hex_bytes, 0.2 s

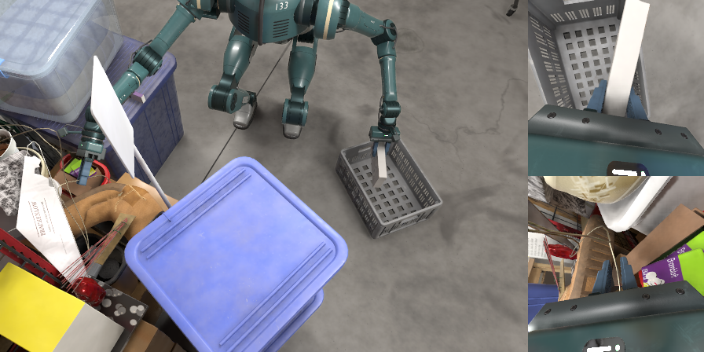R -544 1106 618, -21 44 -87, -58 66 48, 17. L 497 1428 937, -2 93 -36, -100 -1 4, 33. Camera 1703, 1 87 50, 100 -1 0

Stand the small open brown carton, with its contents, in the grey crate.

8017FB802800800800DF5800800800800800800BF0
